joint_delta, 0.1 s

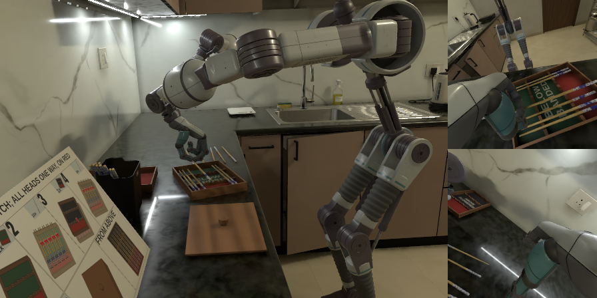R joints 74 65 -40 121 -124 82 -135, 676 -332 1066, 0 0 -100, 100 0 0, 119, tips 21 -14 152, 30 130 154, 6 130 154. L joints 112 18 -110 71 115 -91 -112, 716 63 867, 12 26 -96, 96 23 18, 0, tips 25 -51 132, 28 -68 135, 9 -55 80. Torso joints 471. Base. Camera 814 1361 1284, -16 -95 -28, -98 18 -4

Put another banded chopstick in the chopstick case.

Ri500500500m500500500 L499501499501498502502500t500498499i501502499m500501501 B500500500
